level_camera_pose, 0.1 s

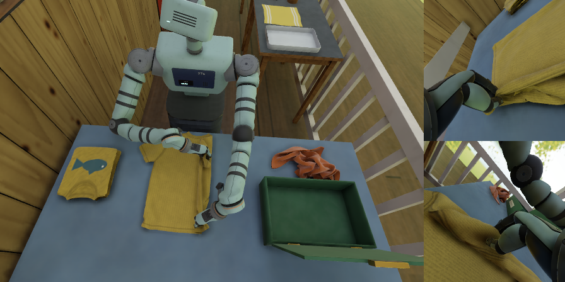R 10 867 457, 26 97 -3, 96 -26 -12, 1, tips 13 35 102, 17 48 104, 4 49 104. L 9 868 172, 0 100 0, 90 0 44, 0, tips 14 -35 103, 17 -48 105, 4 -47 104. Base. Camera 1697, 4 85 53, 100 -5 0
R503717364526597497596474488001t500500500i500500500m500500500 L502717293500600500590500544000t500500500i500500500m500500500 B500500500

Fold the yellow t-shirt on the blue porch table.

R502717364526597497596474488000t501512495i500491496m500496498 Lt499495498i500504498m500501500
